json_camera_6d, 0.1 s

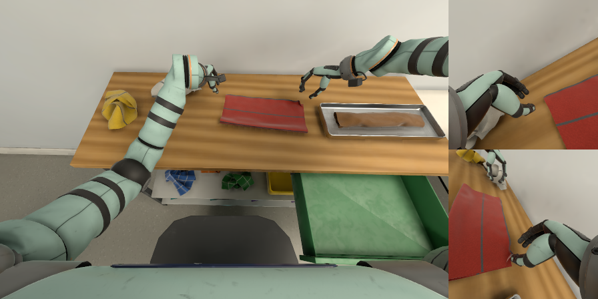R 284 -196 599, -22 55 81, -65 -70 30, 26, tips 12 20 105, 18 58 106, 3 59 105. L -28 -219 611, 33 34 88, 4 93 -37, 22, tips 13 -22 104, 18 -56 105, 4 -57 105. Base. Head 0 55. Camera 1355, 0 -47 -88
{"right": {"position": [0.284, -0.196, 0.599], "rotation": [-0.729, 0.454, -0.512, -0.646, -0.703, 0.298], "gripper": 0.026, "thumb": [0.012, 0.020, 0.105], "index": [0.018, 0.058, 0.106], "middle": [0.003, 0.059, 0.105]}, "left": {"position": [-0.028, -0.219, 0.611], "rotation": [0.942, -0.162, -0.295, 0.042, 0.927, -0.373], "gripper": 0.022, "thumb": [0.013, -0.022, 0.104], "index": [0.018, -0.056, 0.105], "middle": [0.004, -0.057, 0.105]}, "base": [0.000, 0.000, 0.000], "head": [-0.002, 0.959]}

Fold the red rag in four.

{"right": {"position": [0.284, -0.196, 0.599], "rotation": [-0.730, 0.452, -0.512, -0.645, -0.703, 0.299], "gripper": 0.025, "thumb": [0.012, 0.020, 0.105], "index": [0.018, 0.058, 0.106], "middle": [0.003, 0.059, 0.105]}, "left": {"position": [-0.027, -0.219, 0.611], "rotation": [0.940, -0.168, -0.296, 0.047, 0.925, -0.376], "gripper": 0.022, "thumb": [0.013, -0.022, 0.104], "index": [0.018, -0.056, 0.105], "middle": [0.004, -0.057, 0.105]}, "base": [0.000, 0.000, 0.000], "head": [-0.002, 0.959]}
